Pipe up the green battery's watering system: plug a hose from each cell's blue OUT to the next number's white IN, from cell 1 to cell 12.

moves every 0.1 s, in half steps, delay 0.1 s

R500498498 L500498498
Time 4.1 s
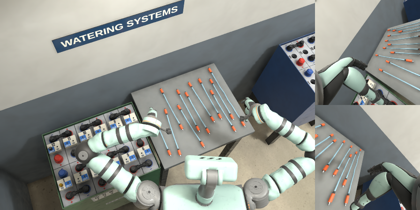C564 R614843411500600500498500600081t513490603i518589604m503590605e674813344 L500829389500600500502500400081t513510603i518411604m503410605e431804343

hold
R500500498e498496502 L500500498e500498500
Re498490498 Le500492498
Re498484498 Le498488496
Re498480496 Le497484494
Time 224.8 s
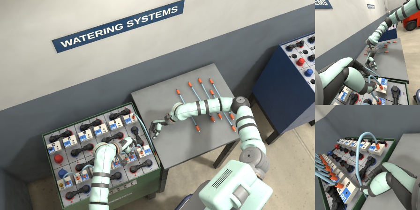C564 R499870387462544419433548557005t512527604i513552605m506537563e605828410 L479837359537593491461507408014t512479604i513442606m506463563e455806270

R493510495
R495512488
R496512484
R496510484
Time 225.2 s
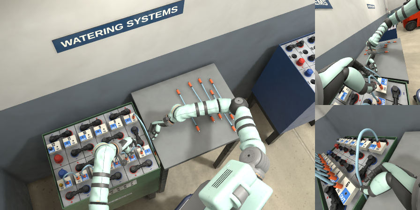C564 R498873385462544419433548557005t512527604i513552605m506537563e604830410 L478837359537593491461507408014t512479604i513442606m506463563e455806270

R499506486
R499502490
R499500494
hold
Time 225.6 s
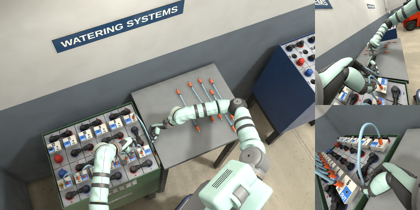C564 R497874383462544419433548557005t512527604i513552605m506537563e603831410 L479837359537593491461507408014t512479604i513442606m506463563e455806269

hold
R502496496t500503500i500499500
Rt500505500i500497500
hold
Rt500505500i500496500
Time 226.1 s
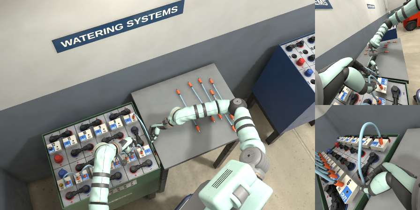C564 R497874383462544419433548557001t512530604i513550605m506537563e603831410 L479837359537593491461507408014t512479604i513442606m506463563e455806269

Rt500504500i500496500
Rt500505500i500496500
Rt500506500i501495500
Rt500507499i501494499
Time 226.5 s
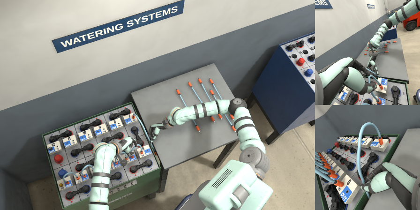C564 R497874383462544419433548557000t513532605i513549606m506537563e603831410 L479837359537593491461507408014t512479604i513442606m506463563e455806270

Rt500509499i501492499
Rt500507498i501494498
Rt501512497i502490497m500500498
Rt501517495i503483495m500500497
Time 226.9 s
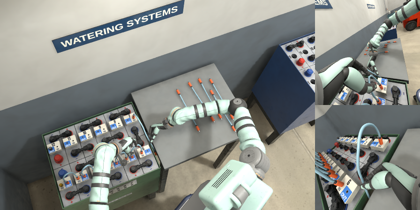C564 R497874383462544419433548557000t512533606i513549607m506537563e603831410 L479837359537593491461507408014t512479604i513442606m506463563e455806270

Rt501518494i503482494
Rm500500497
Rt501519494i502482494m500500497
hold
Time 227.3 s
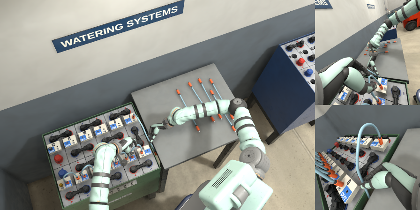C564 R497874383462544419433548557000t514533606i517548607m506537558e603831410 L479837359536593491461507408014t512479604i513442606m506463563e455806270

Rm500500497
R500494498
R498490500m500500497
R498486500
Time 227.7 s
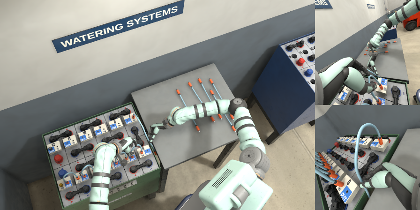C564 R497874383462544419433548557000t516533606i521547607m506537556e603831410 L479837359536593491461507408014t512479604i513442606m506463563e455806270

R496484502m500500498
R496482502m500501498
R496482502
R496482502
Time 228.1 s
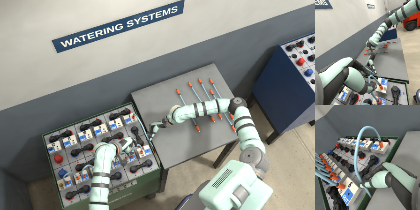C564 R496871384462544419433548557000t516533606i521547607m506538553e602830410 L479837359537593491461507408014t512479604i513442606m506463563e455806270

R498486502
hold
hold
hold
R500492498
